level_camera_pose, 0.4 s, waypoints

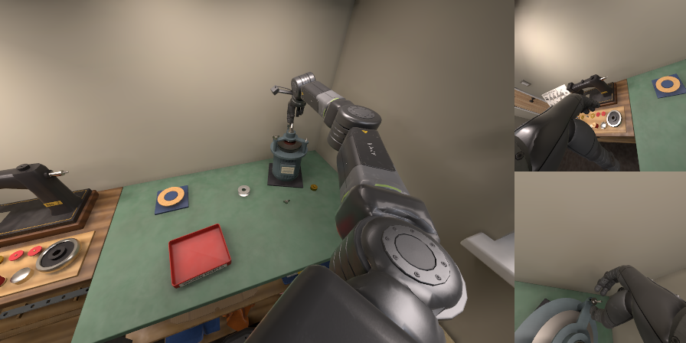R 162 380 800, 1 100 0, 8 0 100, 27, tips 15 27 124, 24 69 125, 6 69 125, -10 40 66, -22 39 59. L -477 232 196, 0 100 0, 69 0 -72, 96, tips 15 12 123, 21 -106 124, 4 -106 125, -13 -107 122, -28 -104 102. Base. Head -44 40. Camera 650, 0 65 76, 100 -1 0
R540595450501600500508500600027t500500500i500500500m500500500r500500500l500500500 L381558299500600500569500428096t500500500i500500500m500500500r500500500l500500500 B500500500 E500500

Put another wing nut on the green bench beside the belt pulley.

R540598450500600500495500600023t500499500i500498500m500499501
